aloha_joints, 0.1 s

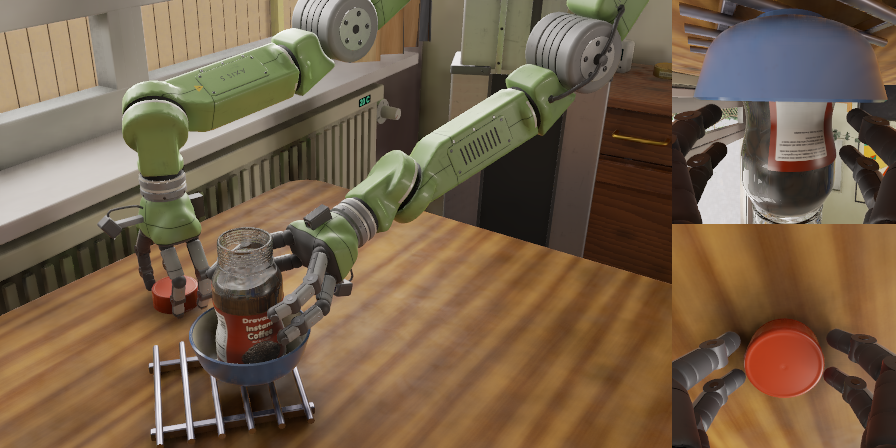R joints 37 1 48 33 150 98 -117, 445 -468 789, 0 0 -100, -64 -77 0, 70, tips 18 -43 147, 18 43 146, -18 43 146, -18 -43 146. L joints -50 36 -12 45 -101 -17 24, 582 -302 876, 78 -55 -29, 58 82 1, 103, tips 18 59 147, 18 -59 147, -18 -59 147, -18 59 147. Torso joints 785. Camera 1253 -44 1319, -88 -21 -44, -23 97 0
[-0.869, 0.631, -0.212, 0.777, -1.766, -0.293, 0.418, 0.81, 0.018, 0.059, 0.147, 0.018, -0.059, 0.147, -0.018, -0.059, 0.147, -0.018, 0.059, 0.147, 0.638, 0.020, 0.839, 0.568, 2.622, 1.711, -2.040, 0.56, 0.018, -0.043, 0.147, 0.018, 0.043, 0.146, -0.018, 0.043, 0.146, -0.018, -0.043, 0.146, 0.785]

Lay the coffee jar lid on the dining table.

[-0.875, 0.532, -0.176, 0.915, -1.477, -0.288, 0.120, 0.83, 0.018, 0.060, 0.147, 0.018, -0.061, 0.147, -0.018, -0.060, 0.147, -0.018, 0.060, 0.147, 0.638, -0.029, 0.906, 0.599, 2.597, 1.767, -2.064, 0.65, 0.018, -0.049, 0.147, 0.018, 0.049, 0.146, -0.018, 0.050, 0.146, -0.018, -0.049, 0.146, 0.785]
